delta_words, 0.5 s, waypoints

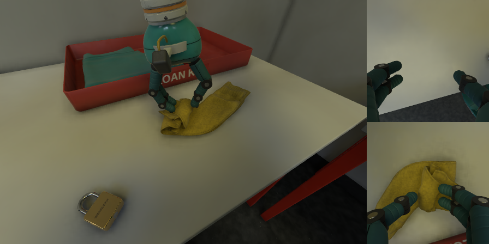R -1 191 251, 15 99 0, -99 15 6, 31, tips 0 -24 145, 12 24 146, -12 24 147. L -371 60 20, -2 98 18, 99 -1 15, 78, tips 0 48 146, 12 -47 147, -12 -47 147. Base. Head -40 45. Camera 1047, 0 71 71, 100 0 0

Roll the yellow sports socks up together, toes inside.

R left 15 up 6 near 1 tipleft 1 open 7t500496500i500503500m500504500 L right 0 open 1t500500500i500500500m500500500 B500500500
